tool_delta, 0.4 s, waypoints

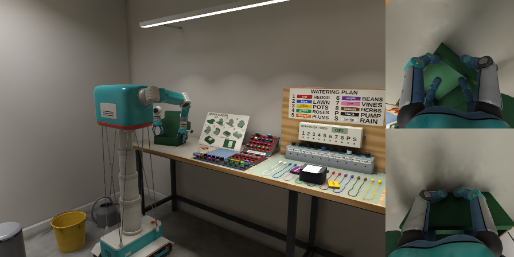R -104 577 2330, -9 99 5, -95 -7 -31, 23, tips 0 -16 123, 19 0 123, 0 21 124, -22 0 123. L -321 520 2387, -1 100 -3, -86 1 51, 56, tips 0 35 123, 33 0 123, 0 -34 123, -35 0 123. Base. Camera 1454, 0 20 98, 100 2 0

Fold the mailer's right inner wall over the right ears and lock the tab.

R500499501500501500493t500508500i492500500m500501500r499500500 L499502513500497499499t500500500i507500504m500500500r500500500 B500500500
